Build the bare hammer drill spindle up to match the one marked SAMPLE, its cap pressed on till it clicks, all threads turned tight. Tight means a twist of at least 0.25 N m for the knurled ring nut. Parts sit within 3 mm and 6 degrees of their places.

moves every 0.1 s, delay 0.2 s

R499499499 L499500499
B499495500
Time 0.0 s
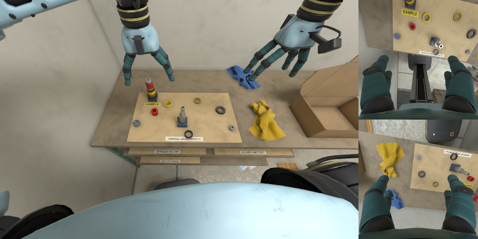C558 R569558331500600500401500485112t519434631i519566631m481566631r481434631e612514268 L476559328500600500599500515112t519566631i519434631m481434631r481566631e414517284

B497484500
L501499498 B495470500
R506501498 B494459500
B493456500
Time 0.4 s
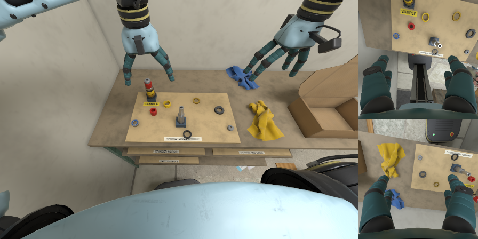C558 R570557331501600500401501485112t519434631i519566631m481566631r481434631e612513268 L477560328501600500599499515112t519566631i519434631m481434631r481566631e415517284

B494461500
B495472500
B498486500
hold
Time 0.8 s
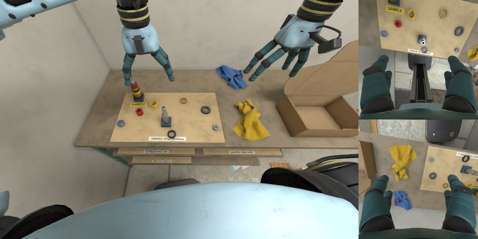C558 R569558331499600500401499485112t519434631i519566631m481566631r481434631e608514268 L476559328499600500599501515112t519566631i519434631m481434631r481566631e410517284

L494500499
hold
hold
hold
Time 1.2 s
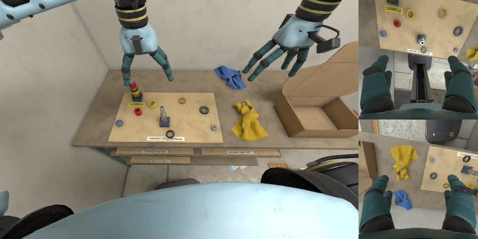C558 R569557331500600500401500485112t519434631i519566631m481566631r481434631e613513268 L476560328500600500599500515112t519566631i519434631m481434631r481566631e416517284

hold
hold
hold
hold
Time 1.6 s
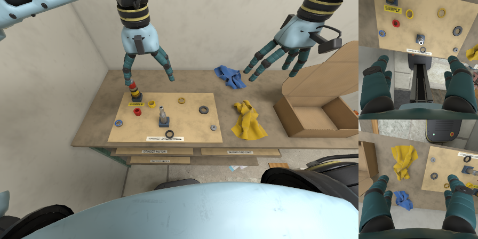C558 R569558331500600500401500485112t519434631i519566631m481566631r481434631e611514268 L476559328500600500599500515112t519566631i519434631m481434631r481566631e414517284

R500501501502499501500
R500504505505499502500
R498507510510497503500e505506496
R495509516515495505500e507509494
